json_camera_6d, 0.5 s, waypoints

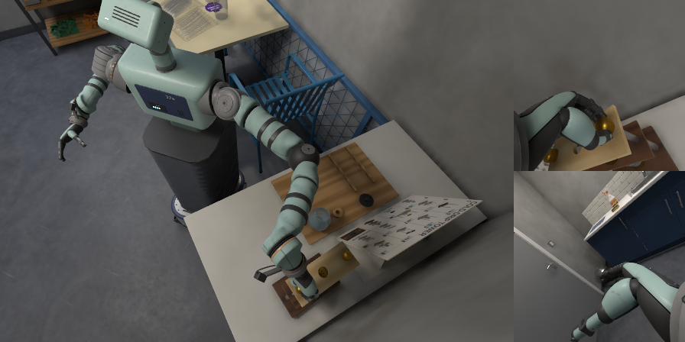R -706 -75 1064, 48 82 -31, -86 51 1, 81, tips 13 -10 103, 18 89 104, 3 90 105. L 119 320 753, -2 47 88, -76 -58 29, 17, tips 12 -25 104, 20 -55 105, 5 -55 104. Base. Camera 1115, 3 -48 -88
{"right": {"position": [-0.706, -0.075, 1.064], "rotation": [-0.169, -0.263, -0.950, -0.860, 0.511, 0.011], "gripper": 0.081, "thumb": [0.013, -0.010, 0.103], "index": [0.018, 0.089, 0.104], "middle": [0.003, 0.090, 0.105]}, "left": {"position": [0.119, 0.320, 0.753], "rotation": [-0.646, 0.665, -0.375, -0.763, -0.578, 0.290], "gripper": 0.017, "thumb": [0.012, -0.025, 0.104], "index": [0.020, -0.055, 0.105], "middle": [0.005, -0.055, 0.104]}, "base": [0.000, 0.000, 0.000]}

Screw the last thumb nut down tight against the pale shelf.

{"right": {"position": [-0.705, -0.075, 1.063], "rotation": [-0.168, -0.264, -0.950, -0.860, 0.510, 0.011], "gripper": 0.081, "thumb": [0.013, -0.010, 0.103], "index": [0.018, 0.089, 0.104], "middle": [0.003, 0.090, 0.105]}, "left": {"position": [0.120, 0.320, 0.753], "rotation": [-0.975, -0.208, 0.083, 0.223, -0.857, 0.464], "gripper": 0.003, "thumb": [0.013, -0.038, 0.100], "index": [0.019, -0.049, 0.103], "middle": [0.005, -0.050, 0.103]}, "base": [0.000, 0.000, 0.000]}
